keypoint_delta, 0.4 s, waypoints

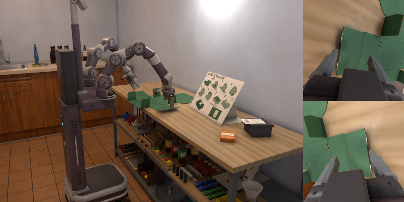R 122 535 1809, 10 87 49, 44 40 -80, 80. L -139 535 2277, 47 87 -16, 44 -39 -81, 80. Base. Camera 602, 0 28 96, 100 1 0

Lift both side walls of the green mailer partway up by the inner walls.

R499523496502492508501498510 L496523500508493501509499498 B500500500
